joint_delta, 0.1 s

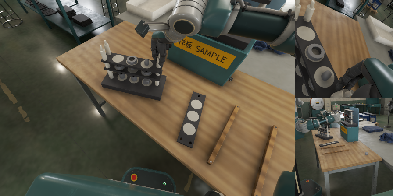R joints 105 33 -93 111 76 -68 54, 515 34 181, -2 -1 -100, 88 48 -3, 17, tips 15 29 124, 24 58 126, 6 62 125, -10 43 56, -22 42 51. Torso joints 614. Base. Camera 123 10 503, 54 9 -84, 17 -99 0

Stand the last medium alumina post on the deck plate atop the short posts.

R509499509495514492493519t500490500i500515499m500511500r500499502l500500503 B500500500
